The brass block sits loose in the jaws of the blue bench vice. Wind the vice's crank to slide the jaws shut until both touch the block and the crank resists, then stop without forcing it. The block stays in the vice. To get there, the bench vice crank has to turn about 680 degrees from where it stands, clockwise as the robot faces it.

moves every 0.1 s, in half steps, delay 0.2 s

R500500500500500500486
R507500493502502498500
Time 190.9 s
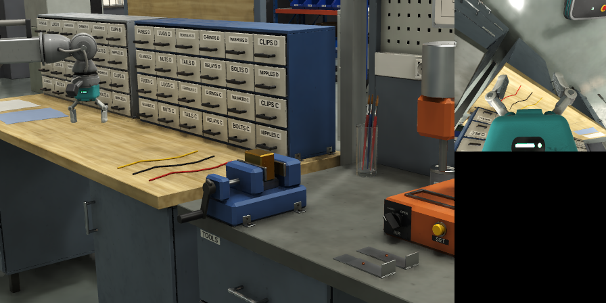C513 R410593733500600501401500514070e385544728

R518500482506508497473
R532498466511514495500
R547498451517518492471
R558496441521522490500
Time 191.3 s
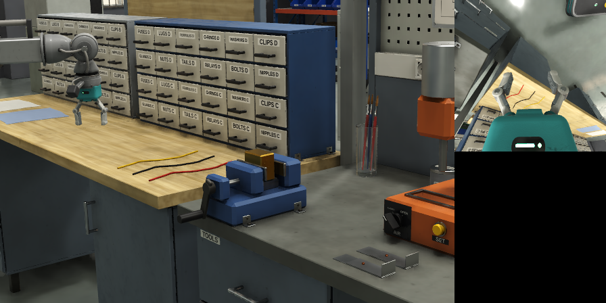C513 R413593731502600504402501518053e387544725

R563494435523524487475
R565492432523524487500
R565490432523526487478
R567488432523526487500
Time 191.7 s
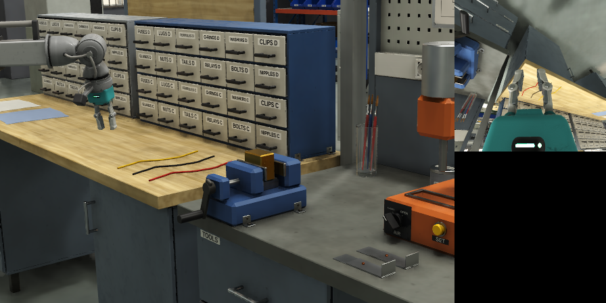C513 R426592718511598518406504534018e394544710

R567486432523526487500
R567484432523526487500
R565482432523526487500
R565480432523526487500
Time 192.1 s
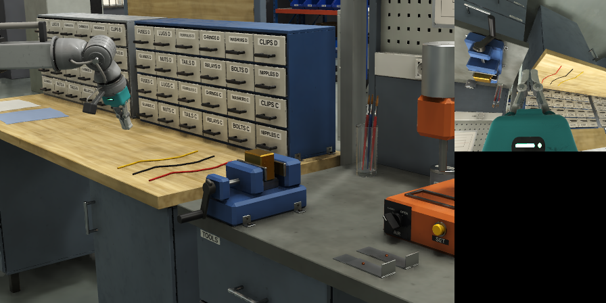C513 R442589702525591533416503555000e405544687

R567478432523526487500
R565478434523524487500
R560478439521522490500
R549480448517518492500
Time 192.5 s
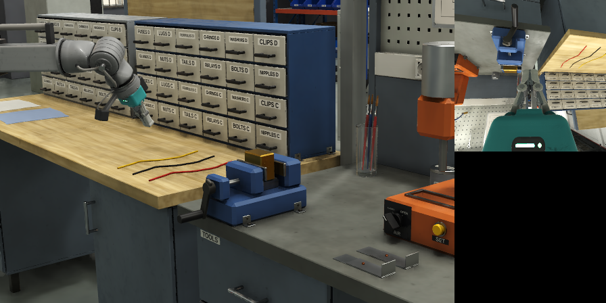C513 R457584688540582542428499570000e413544671

R536484462513514492500
R522490477508510495500
hold
hold
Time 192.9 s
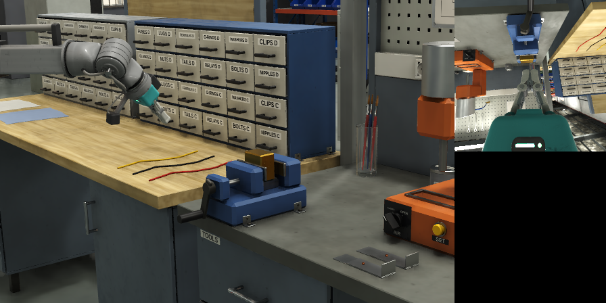C513 R465581679548575545436494577000e417544662

hold
R500502500
R500508500e500508500
R500518500e500518500
R500528500e500528500
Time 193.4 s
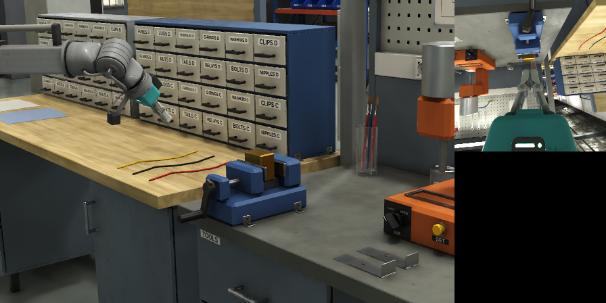C513 R465581679548575545437495577000e417544662

R500536500e500536500
R500542500e500540502
R500550500e502544502
R500558500e504544504
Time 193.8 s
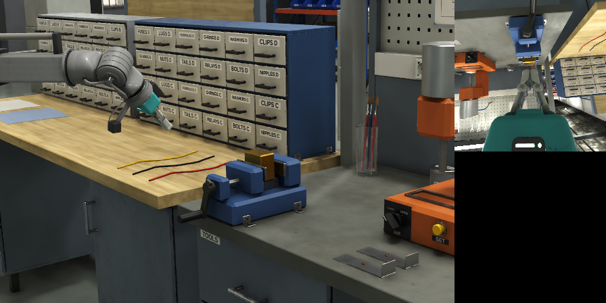C513 R465588679548575545437495577000e417552662

R500556502e502544504
R500554500e502544502
R500552500e500544500
R500550500e500544500
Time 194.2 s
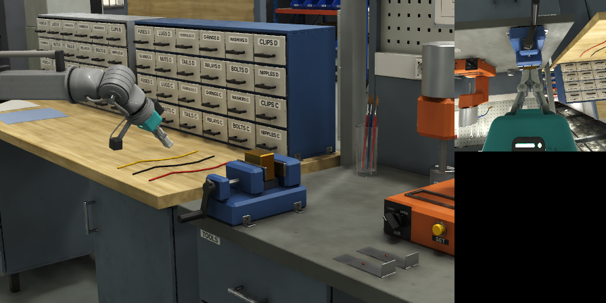C513 R465598679547576544437495577000e418562663

R500554500e500544502
R500554500e500544502
R500554500e500544502
R500552500e500544500
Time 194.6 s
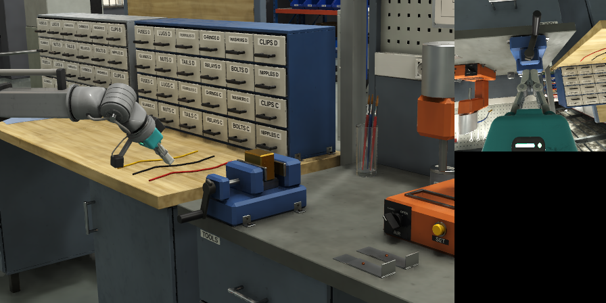C513 R465608679547576544437495577000e418572663

R500552500e500544500
R500552500e500544500
R500552500e500544502
R500552500e500544500
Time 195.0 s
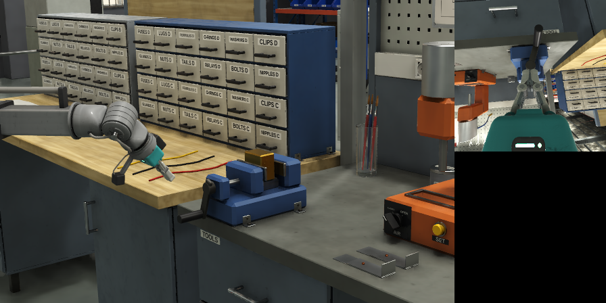C513 R465618679547576544437495577000e418582663

R500554500e500544502
R500552500e500544500
R500552500e500544500
R500550500e500544500
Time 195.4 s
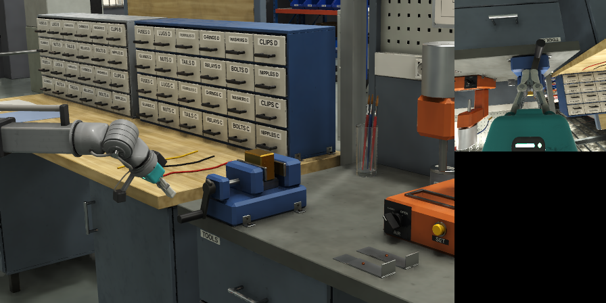C513 R465628679547576544437495577000e418592663

R500552500e500544500
R500554500e500544502
R500554500e500544502
R500550500e498544500
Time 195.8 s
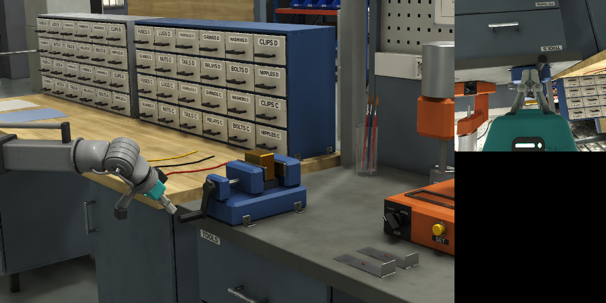C513 R466638679548576544437495577000e418602662

R498542500e496544498
R498532500e496538498
R500520500e498524500
R500508500e500510500
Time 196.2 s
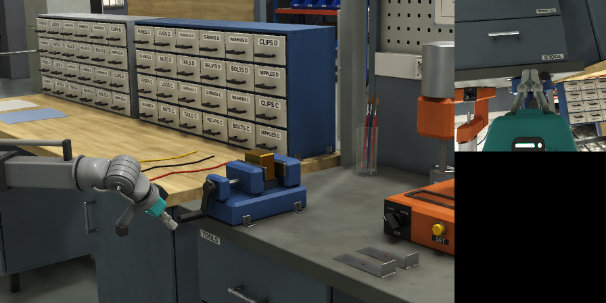C513 R465647679548575545437495577000e417610662

R500502500
hold
hold
R513500509
R526500519
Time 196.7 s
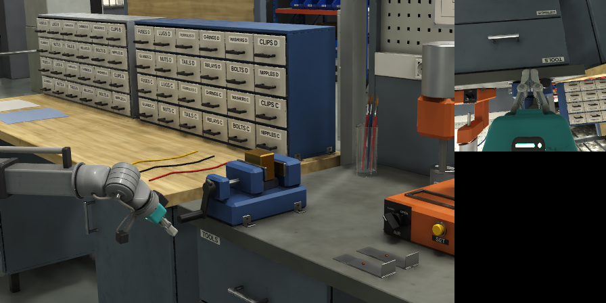C513 R465649679548575545437495577000e417613662

R537502528
R540502532
R532502531500498502500
R519500526
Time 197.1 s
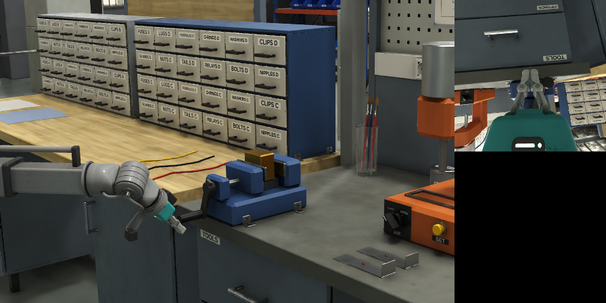C513 R472650685548575545436495577000e424613667

R503498524502498502500
R490498521504498502500
R481494524506496499500
R473490531508496495500
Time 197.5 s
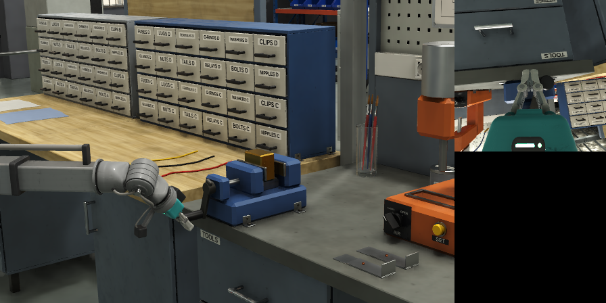C513 R474650690547575547436492576000e426613670

R466482540511496491500
R463472544514498482500
R461458545517500472500
R462446542520504464500
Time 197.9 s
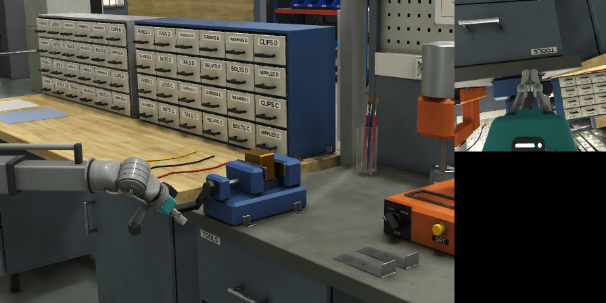C513 R469647695549570553434491574000e422613673

R472434533522510459500
R483426524523514455500
R495422511523518455500
R504422498521520457500
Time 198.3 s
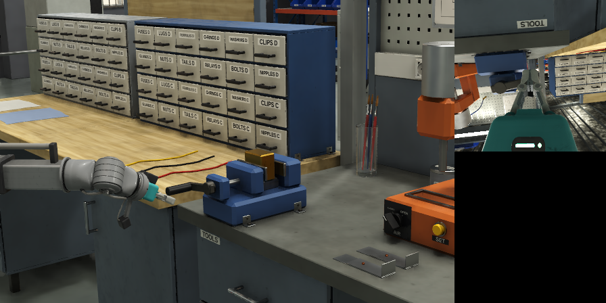C513 R462633703570541558437498577000e403613678

R512424485520524460500
R519428476520526464500
R528438467519526470500
R537448456515528474500
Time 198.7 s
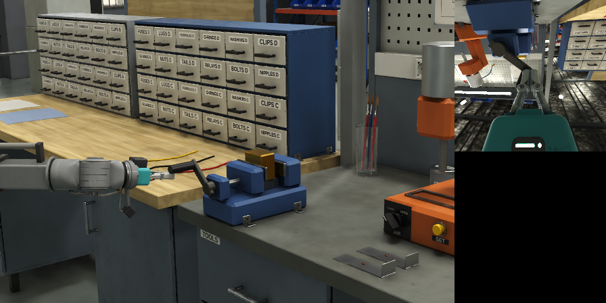C513 R464618701586510549450501587000e397613680

R544462447512526483500
R548476442509522489500
R550492440504518496500
R550506442498514502500
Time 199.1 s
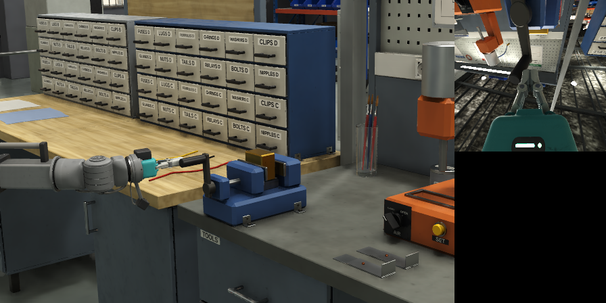C513 R473610690594494533467498594000e403613678

R546522447491508511500
R545536449486502520500
R537550456483496526500
R528560467479492530500
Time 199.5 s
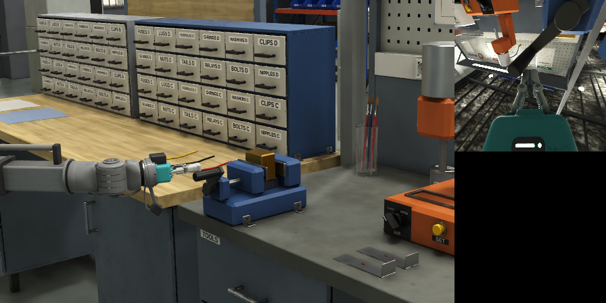C513 R484614679596502527473501596000e412613670

R519568476478488537500
R512574485478484541500
R502578496479480545500
R491576507481478546500
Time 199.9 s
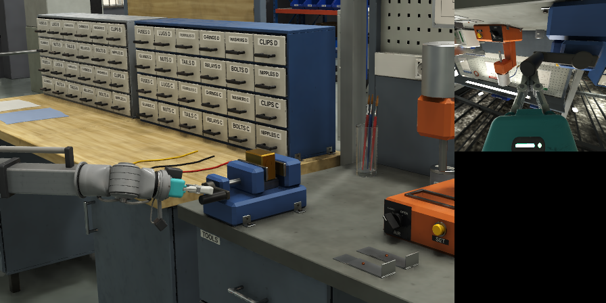C513 R489628673590530532464509593000e420613662

R482572520483478546500
R473566529485478546500
R466556540491480543500
R459544547494482539500
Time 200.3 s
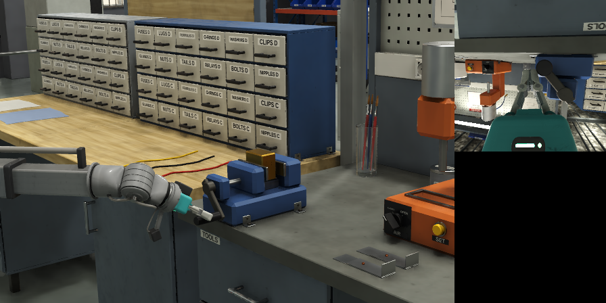C513 R485643677569561539447506584000e427613662

R454528553497484530500
R452516558502486520500
R450500560509488507500
R452486558514492496500
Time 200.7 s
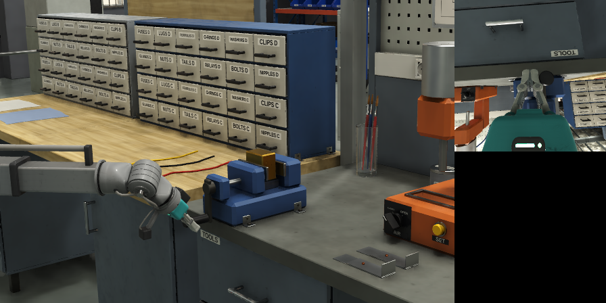C513 R476650687548575545437495577000e427613669

R454470553516496484500
R457456551519498474500
R465444546522502463500
R474434537523508457500
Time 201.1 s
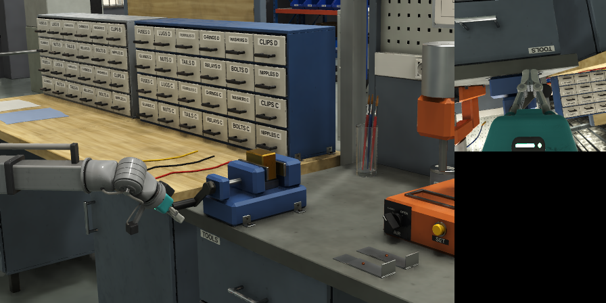C513 R467646697551567554433491574000e419613674

R483426524523514455500
R493422511523518453500
R504422498521522455500
R511424489522524459500
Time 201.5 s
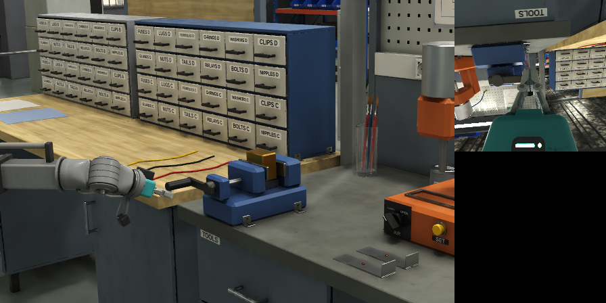C513 R462630703574535558439499579000e401613678

R520428478520526464500
R528436467518526466500
R537448454517526474500
R542460447514526480500
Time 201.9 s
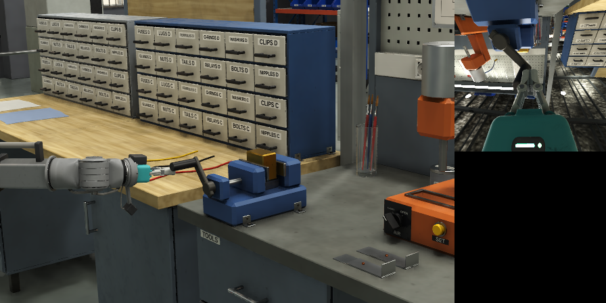C513 R466615699589505546454501589000e398613680

R548472442509524487500
R550486440505520493500
R550504442498514502500
R548518444493510511500
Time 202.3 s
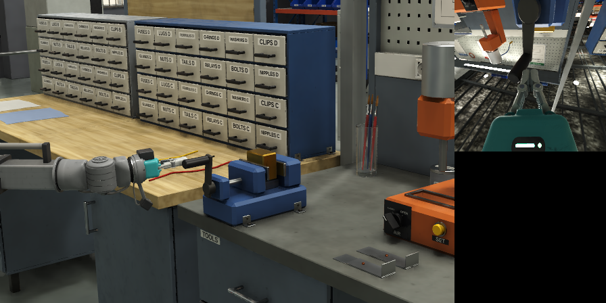C513 R474610689595494532468498595000e402613678

R544534447488504517500
R539546453483500524500
R530558464479492530500
R523566473478488537500
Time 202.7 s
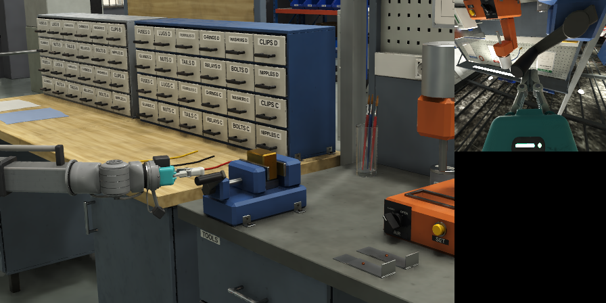C513 R485616677596506527473503596000e414613668

R512572483478484541500
R504576496479482543500
R494574505483480542500
R487566511484480540500
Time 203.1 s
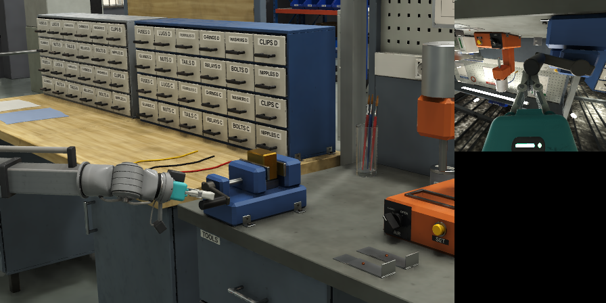C513 R489631673587537534460509591000e422613662

R484554516488484534500
R482542520491486529500
R482532522494488523500
R484524520496490519500
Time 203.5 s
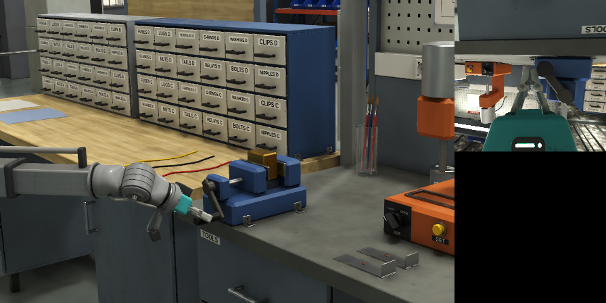C513 R485642676570560539447506585000e427613662

R486518518498492516500
R488512515499494512500
R489508513499496508500
R491504511
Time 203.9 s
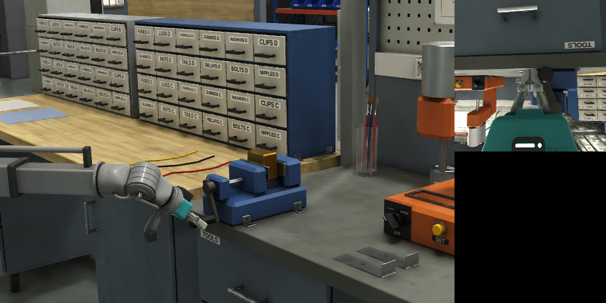C513 R483646680560569541442501581000e429613664

R495502507500498502500
R496500504500498502500
hold
hold
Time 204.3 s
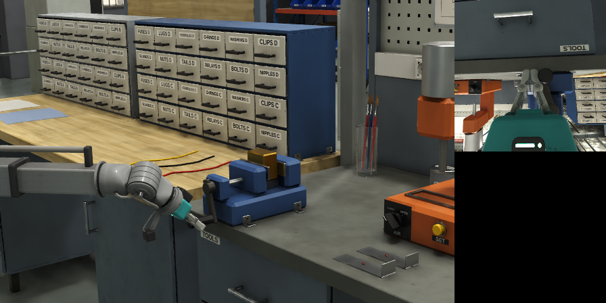C513 R482647681558570542441500581000e429613665

R500496500500502496500
R501492494501502494500
R494490487501502494500
R486492479501502494515
